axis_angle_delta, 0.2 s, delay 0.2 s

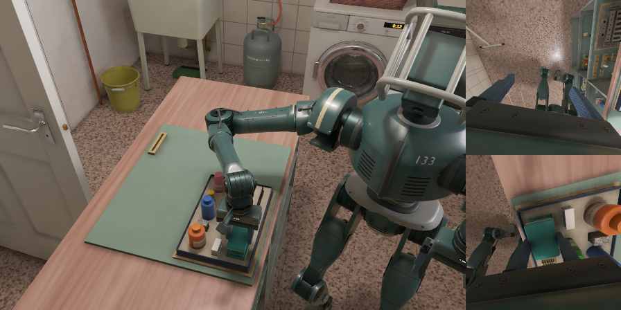R 408 -275 89, 0 1 -100, 36 -93 -1, 51. L 363 205 278, 0 0 -100, 0 -100 0, 110. Base. Camera 960 125 1024, -59 -44 -68, -60 80 -1

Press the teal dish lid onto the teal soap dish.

right position: 0.1 0.1 -1.2; rotation: -0.05 -0.76 -0.65 0.5; gripper: 4.5
left position: 0.0 0.0 0.0
